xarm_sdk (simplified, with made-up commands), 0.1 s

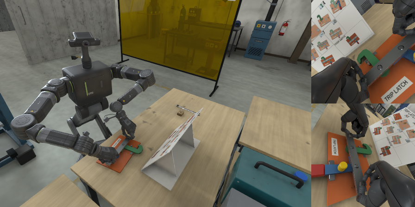R 539 -207 34, 0 0 -100, 34 94 -1, 5, tips 18 32 106, 19 60 108, 6 45 63, -10 43 56, -22 42 50. L 469 -21 34, 0 0 -100, -98 -18 0, 5, tips 17 -33 106, 18 -60 108, 6 -45 63, -10 -43 56, -22 -42 51. Base. Camera 1084 -479 818, -55 63 -56, 73 69 6
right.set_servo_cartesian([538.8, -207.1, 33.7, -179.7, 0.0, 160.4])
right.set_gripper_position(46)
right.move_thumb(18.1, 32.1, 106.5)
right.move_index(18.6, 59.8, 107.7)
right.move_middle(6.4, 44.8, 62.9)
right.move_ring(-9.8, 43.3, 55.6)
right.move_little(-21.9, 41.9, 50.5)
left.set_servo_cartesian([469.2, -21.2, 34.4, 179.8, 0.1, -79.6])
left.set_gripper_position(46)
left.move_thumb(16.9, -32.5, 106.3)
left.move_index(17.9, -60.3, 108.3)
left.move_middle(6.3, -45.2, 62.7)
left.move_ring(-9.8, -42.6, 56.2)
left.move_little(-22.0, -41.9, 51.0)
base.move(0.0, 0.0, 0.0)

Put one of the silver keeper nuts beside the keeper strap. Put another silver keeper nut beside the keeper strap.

right.set_servo_cartesian([538.7, -208.7, 32.4, -179.7, -0.1, 140.4])
right.set_gripper_position(0)
right.move_thumb(17.9, 38.8, 102.8)
right.move_index(20.0, 51.1, 103.2)
right.move_middle(6.4, 44.3, 63.5)
right.move_ring(-9.9, 43.5, 55.5)
right.move_little(-21.1, 41.1, 51.1)
left.set_servo_cartesian([470.2, -21.9, 34.2, 179.7, 0.1, -99.6])
left.set_gripper_position(0)
left.move_thumb(17.2, -38.8, 104.0)
left.move_index(19.4, -51.1, 103.6)
left.move_middle(6.3, -44.8, 62.9)
left.move_ring(-10.0, -42.4, 56.1)
left.move_little(-21.5, -41.5, 50.9)
base.move(0.0, -0.1, 0.0)
